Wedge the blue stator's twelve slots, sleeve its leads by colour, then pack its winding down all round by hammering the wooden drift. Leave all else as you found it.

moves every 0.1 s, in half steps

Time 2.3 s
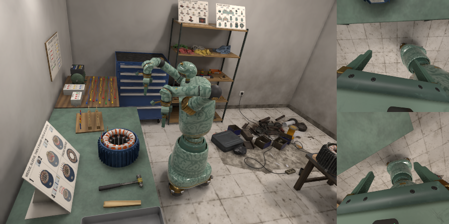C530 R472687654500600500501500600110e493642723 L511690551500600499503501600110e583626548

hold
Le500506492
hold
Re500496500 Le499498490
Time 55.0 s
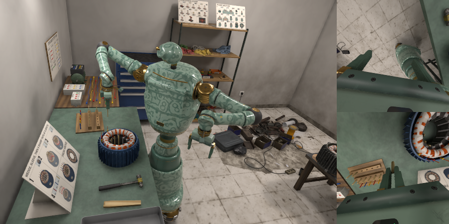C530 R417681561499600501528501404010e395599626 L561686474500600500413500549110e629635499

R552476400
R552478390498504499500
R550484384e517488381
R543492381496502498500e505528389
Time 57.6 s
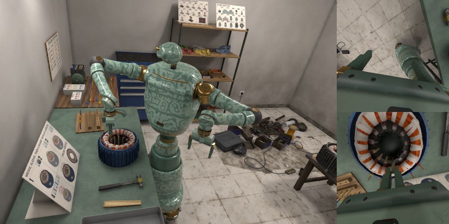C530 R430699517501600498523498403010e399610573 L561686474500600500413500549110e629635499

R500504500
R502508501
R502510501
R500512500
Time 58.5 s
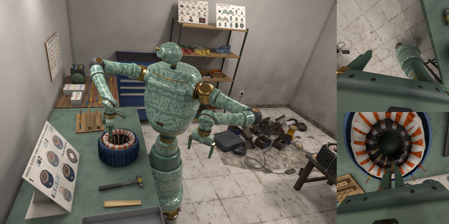C530 R430702517501600499523498403010e399611572 L561686474500600500413500549110e629635499

R499526502
R499544502498500499500
R499532502e501512494
Re504496495
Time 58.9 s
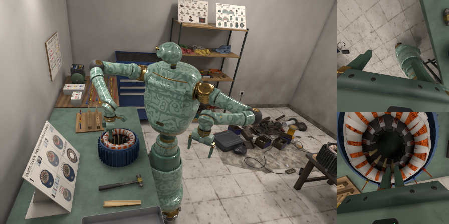C530 R430709517501600498523498403010e399614571 L561686474500600500413500549110e629635499

hold
hold
hold
hold
R499498502
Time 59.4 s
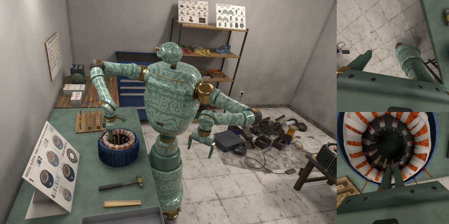C530 R430708517501600498523498403010e400614570 L561686474500600500413500549110e629635499

R499496502e498502504 L500496500e499506497
Re497506503 Le499514497
Re496510505 Le502522496
R499498502499500502500e495512507 Le500526496
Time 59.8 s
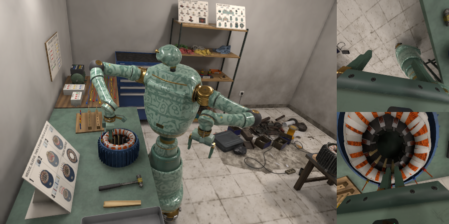C530 R430708517501600498523498403010e399615571 L561685474500600500413500549110e629638499

Re493514506 Le498530495
Re495512507 Le498526495
Re496512505 L501500503e498522495
R499500502e496512505 L501502503e498520495
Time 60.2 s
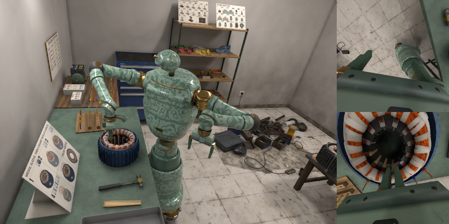C530 R430708517500600498523498403010e398618572 L561686474500600500413500549110e628643498

hold
hold
hold
R497500501500500500500
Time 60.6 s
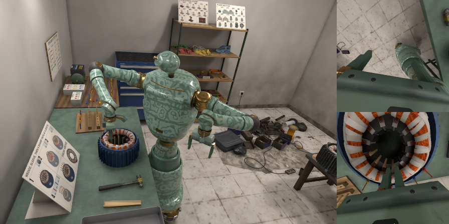C530 R430708517500600498523498403010e397619573 L561685474500600500413500549110e628645497

hold
hold
R497514501
R497528501
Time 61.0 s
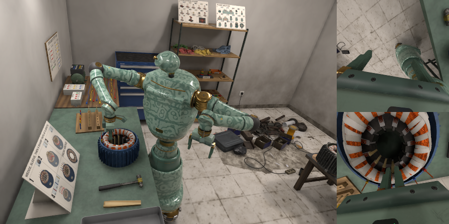C530 R430709517501600498523497403010e397619573 L561685475500600500413500549110e628644497

R497538501
R499538502 L498500499
R497530501
R499522502
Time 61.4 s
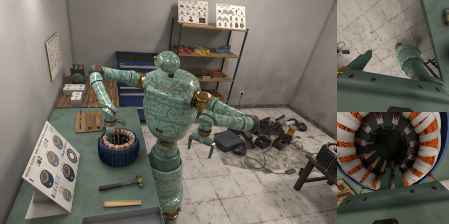C530 R430716517501600498523498403010e397622570 L561686474500600500413500549110e628645497

R499514502
hold
hold
hold
R499502502500500500510
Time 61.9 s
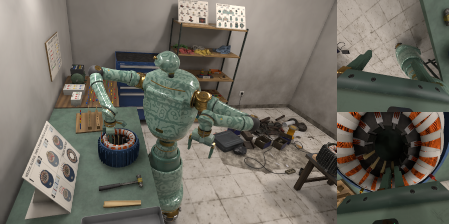C530 R430717517500600498523498403010e397623570 L561686474500600500413500549110e628645497

R499502502500500500507
hold
hold
hold
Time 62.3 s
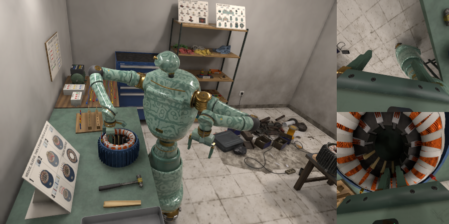C530 R430717517500600498523498403017e397623570 L561686474500600500413500549110e628645497

hold
R500478500
R502452501
R503420503500502500500
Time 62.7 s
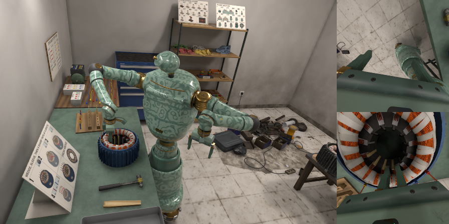C530 R430710517500600498523498403017e398620571 L561686474500600500413500549110e628645497

R500404509500504500500e501448538
R488416532502514501500e494454554
R472440560502526501500e484466576
R454472587502544501500e475484598
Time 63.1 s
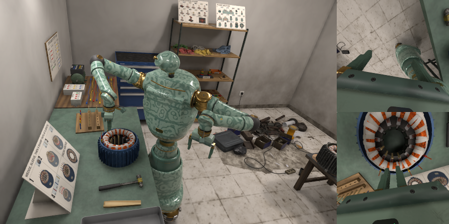C530 R426694526500600498509498400017e396610583 L561686474500600500413500549110e628644497

R438494602502560501500
R430506607502568501500
R425510603503570499500
R420512598503570499500e485552631
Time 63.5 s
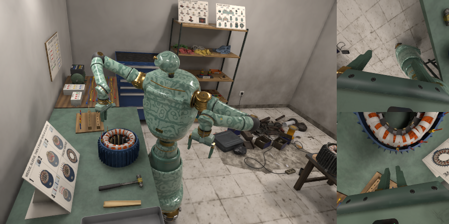C530 R411696548500600498461499408017e391613609 L561686474500600500413500549110e628645497

R418516593502570501500e491572631
R423518582502562501500e500584616
R432516571502556501500e508602593
R435516564504552502500e513654580
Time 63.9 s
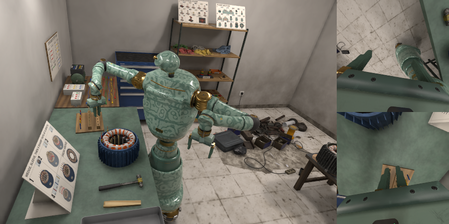C530 R396699564500600499425499434017e391632635 L561686474500600500413500549110e628644497

R432518562502550501500e528680562
R427520568502550501500
R427534573504544502500
R433552565504532502500
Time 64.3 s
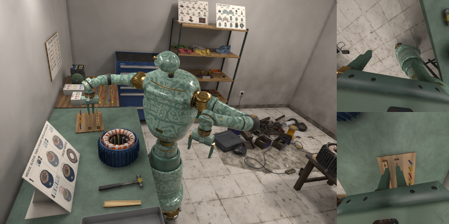C530 R381705578501600499408500462017e398663646 L561685474500600500413500549110e628645497

R454566545502518501500
R477568523
R492546508e519540497
R498518504501500503500
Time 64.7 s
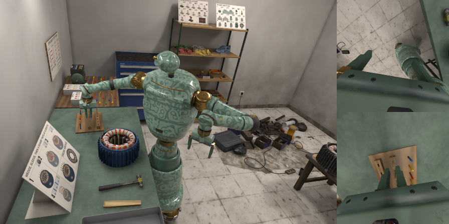C530 R377717583501600500406501466017e404675648 L561686474500600500413500549110e628644497

R499502502
hold
hold
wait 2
R502502501
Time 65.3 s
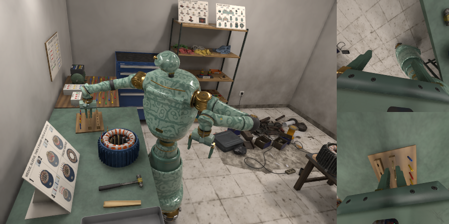C530 R376717583500600500406500466017e404675648 L561686474500600500413500549110e628644497

Re503498499 L500500500e500496500
R499500502e507494499 L500502500e501488503
Re510492498 Le502480505
Re512494497 Le502474505
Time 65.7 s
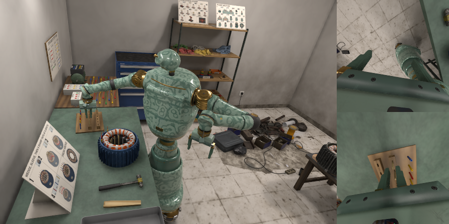C530 R376717583500600500406500466017e406674647 L561686474500600500413500549110e628642498

R500502500e515494496 Le502472505
Re516492494 Le502470505
R500500500e518492493 Le502470505
Re518494493 L501500503e502470505
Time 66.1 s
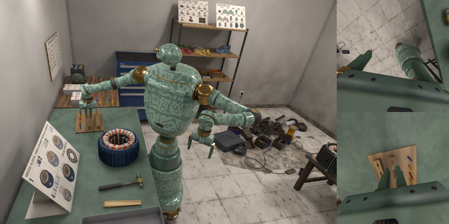C530 R376717583500600500406500466017e409673646 L561686474500600500413500549110e629636499

Re518494493 Le500472504
R500498500e516492494 L500498500e500476504
Re513492495 Le501480503
Re511494496 Le501486503
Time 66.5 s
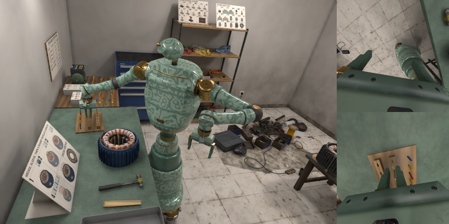C530 R376717583500600500406500466017e412671645 L561686474500600500413500549110e629631500

R500498500 L502498501
hold
hold
hold
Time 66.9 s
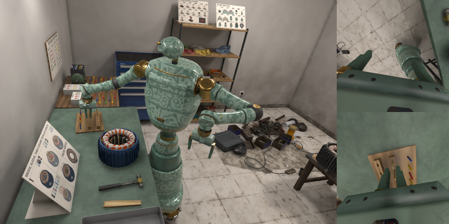C530 R376717583500600500406500466017e413671644 L561686474500600500413500549110e629630500

hold
R501508507500502500500
R500520509502504501500
R499528506
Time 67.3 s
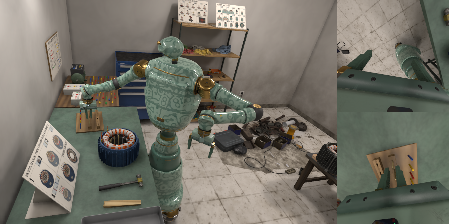C530 R376720584500600501405500468017e414672645 L561686474500600500413500549110e629630500

R499528502
R500516500
R500504500
hold
hold
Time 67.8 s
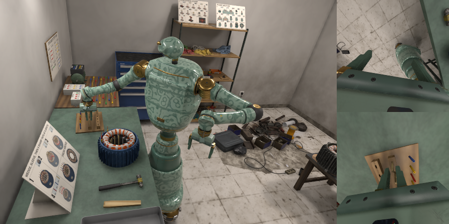C530 R376723584500600501405500468017e415674644 L561686474500600500413500549110e629630500

R502500501500500500483
hold
R500498500
hold
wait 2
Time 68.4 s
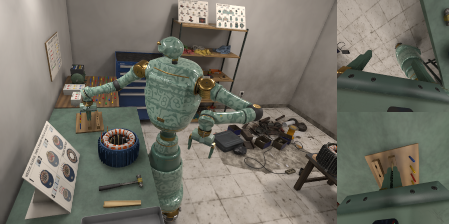C530 R377723584500600501405500468003e415674644 L561686474500600500413500549110e629630500

R500488500
R502474501e494490504
R502460501
R503446499
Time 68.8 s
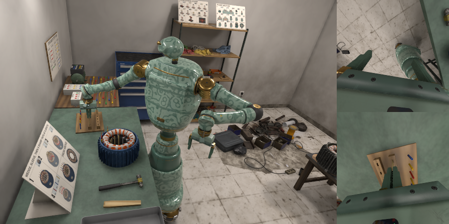C530 R377716584500600501405500468003e414671645 L561686474500600500413500549110e629630500

R509424493
R521406483501498498500
R543408462501492498500e448422495
R566420439499488497500e448430475
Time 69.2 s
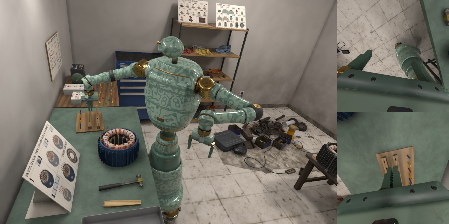C530 R383698578499600501407500464003e404656646 L561685474500600500413500549110e629630500

R580436426499486497500e450442454 L500500500
R585446424499484497500e459468434
R584450423498484499500e469494421
R583452420498484499500e474504404
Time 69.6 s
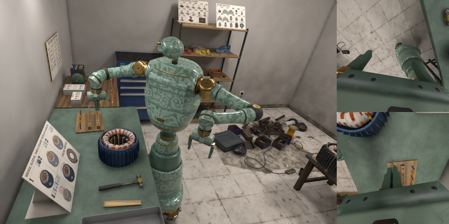C530 R400686561499600500411499454003e395649633 L561686474500600500413500549110e629630500

R582454416499482497500
R583456410499482497500e479482382
R581464404498482499500e486470376
R576470400498482499500e497466372
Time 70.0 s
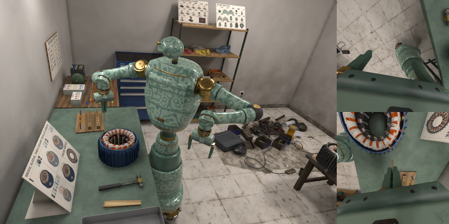C530 R416679544499600500417500444003e391645609 L561686474500600500413500549110e629630500

R571480391498482499500e513480368
R565492386498482499500e529492373
R556510391498484499500e538502388
R547528403497488501500
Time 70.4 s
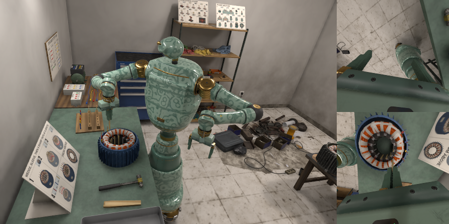C530 R430678519500600501426500433003e396642583 L561686474500600500413500549110e629630500

R531558433
R513584464497496501500
R503576488
R500554496e519550511
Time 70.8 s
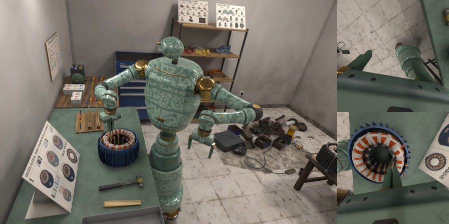C530 R433693512499600500427500431003e403653576 L561686474500600500413500549110e629630500

R499536497
R500528500
R500518500
hold
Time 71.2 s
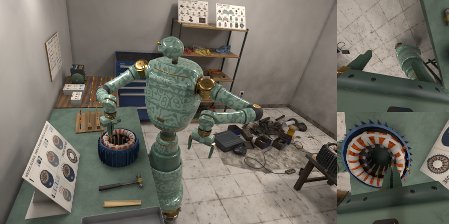C530 R433698512499600500427499431003e405659577 L561686474500600500413500549110e629630500

hold
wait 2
Re493492501
Re480466500
Re472444499
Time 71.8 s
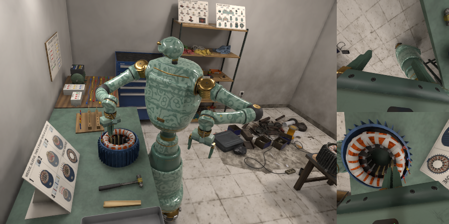C530 R433698512499600500427499431003e404656577 L561686474500600500413500549110e629630500

Re472434499
R502498501499500497500e476432496
Re480432496
Re486432492
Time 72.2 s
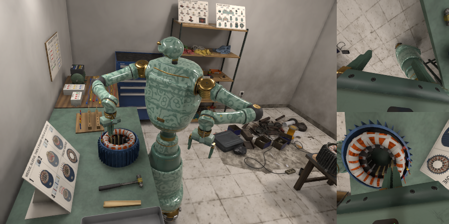C530 R433698512499600499428499431003e398642576 L561686474500600500413500549110e629630500

R499498502e491430490
Re497430488
Re503428484
Re505428485
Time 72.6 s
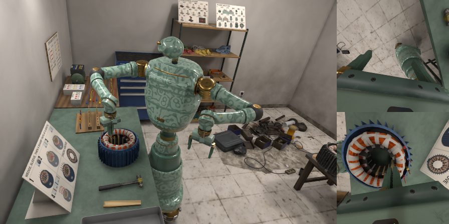C530 R433698512499600499428499431003e397626574 L561686474500600500413500549110e629630500

Re509432484
R502500501501502498500e513438484
R500498500e511458490
R499498502500500500500
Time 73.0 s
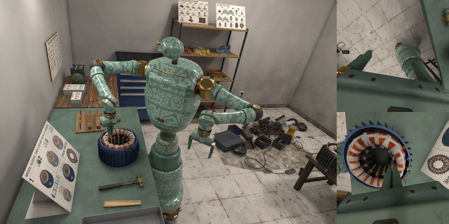C530 R433698512500600499427499431003e400614570 L561686474500600500413500549110e629630500

hold
hold
hold
R507500499502498501500
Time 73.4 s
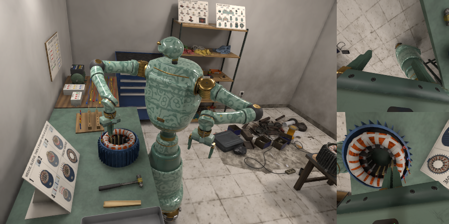C530 R433698512500600500427499431003e400614571 L561686474500600500413500549110e629630500

R512502498501494503500
hold
R504500500
hold
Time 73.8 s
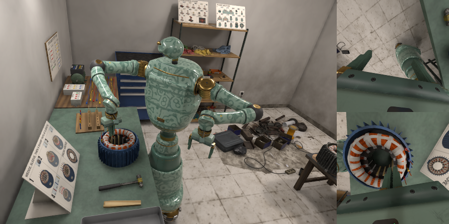C530 R435698511498600500429499429003e401614569 L561686474500600500413500549110e629630500

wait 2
R500502500
R500506500
R502508501
R502510501
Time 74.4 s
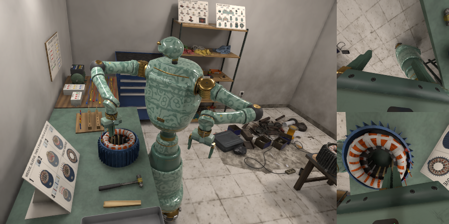C530 R435699511498600500429499429003e401615569 L561686474500600500413500549110e629630500

R500512500
R500512500
R499508502
hold
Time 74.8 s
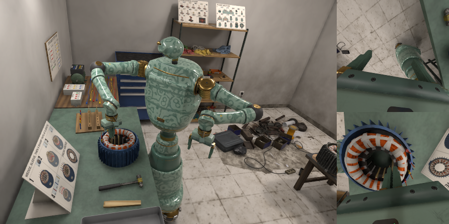C530 R435702511498600500429499429003e401616568 L561686474500600500413500549110e629630500

hold
R500500500502500501500
hold
hold
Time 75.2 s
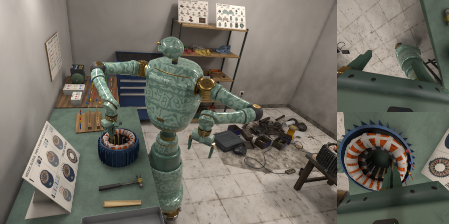C530 R435702511498600500429499429003e401616568 L561686474500600500413500549110e629630500

R499528502
R497556501
R498564499
R500556500
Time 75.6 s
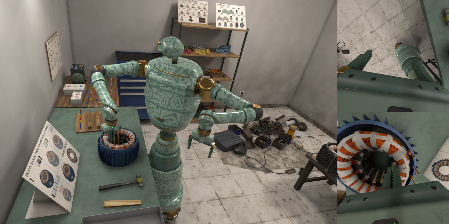C530 R434710511498600501429499429004e402622566 L561686474500600500413500549110e629630500

R500534500500500500500
hold
hold
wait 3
R500496500
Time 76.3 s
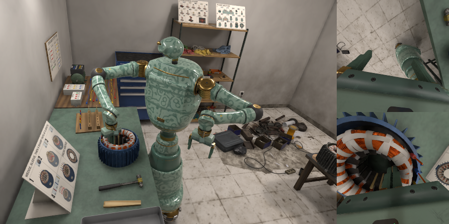C530 R435716511499600501429500429003e402625566 L561686474500600500413500549110e629630500

hold
hold
hold
R500500500500500500510
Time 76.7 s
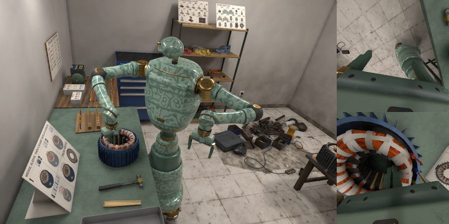C530 R435715511499600501429500429005e402625566 L561686474500600500413500549110e629630500

R499500502500500500505
R494500498
hold
hold
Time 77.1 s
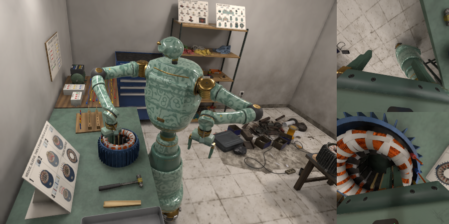C530 R435715511499600501429500429006e402625566 L561686474500600500413500549110e629630500

hold
hold
hold
hold
R501476503
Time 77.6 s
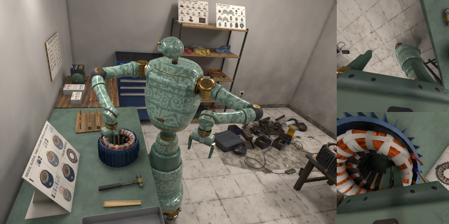C530 R435715511499600501429500429007e402625566 L561686474500600500413500549110e629630500

R501450503
R502420505
R500404515500502500500e490432524
R488420543500504500500
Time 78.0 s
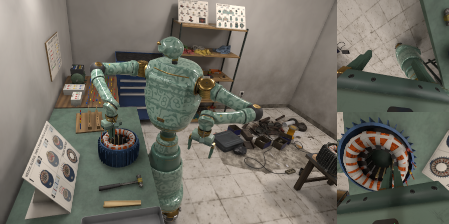C530 R435700512498600501429499430007e400615569 L561686474500600500413500549110e629630500

R471450572501508498500
R456478596501512498500
R446496610501516498500
R440506613501518498500
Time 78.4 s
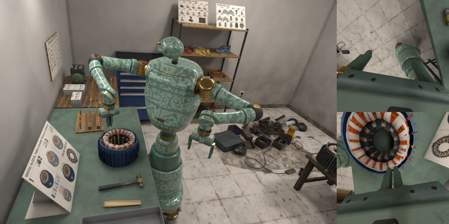C530 R427693528499600500424499435007e392610589 L561686474500600500413500549110e629630500

R436508612501518498500e469530637
R431510608502518501500e483538639
R425514603502518501500e499544639
R420516598500520500500e513544636
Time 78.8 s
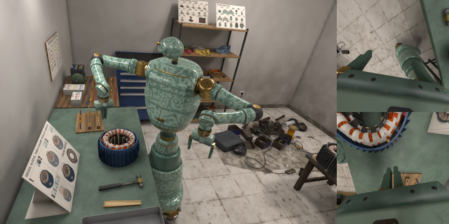C530 R411695553500600500415500447007e388618619 L561685474500600500413500549110e629630500

R417520597500520500500
R415522596502518501500
R411520594502518501500
R409520594500518500500
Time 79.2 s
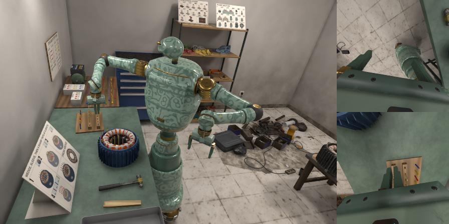C530 R392699573500600500409500459007e394625644 L561686474500600500413500549110e629630500

R413524591500516500500
R422538584502512501500
R435552570502508501500
R459564545
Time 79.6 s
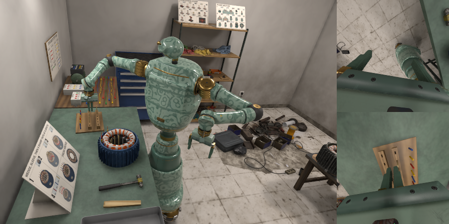C530 R376707590501600500405501467007e401628655 L561686474500600500413500549110e629630500

R480564522
R492540508501500503500
R498514504
hold
